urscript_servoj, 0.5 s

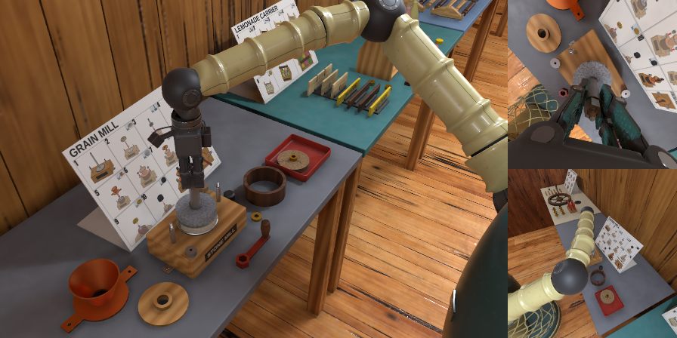R joints 126 29 58 90 -58 -79 25, 797 -106 214, 0 0 -100, 41 -91 0, 21. Torso joints 557. Base. Camera 398 615 903, 25 -73 -63, -95 -33 0
servoj([2.2027, 0.5041, 1.0132, 1.5722, -1.0164, -1.3804, 0.4371])
rq_move(208)
set_torso([0.557])
set_base([0.000, 0.000, 0.0000])

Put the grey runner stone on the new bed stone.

servoj([2.1955, 0.5013, 1.0040, 1.5764, -1.0159, -1.3707, 0.4381])
rq_move(164)
set_base([0.000, 0.000, 0.0004])
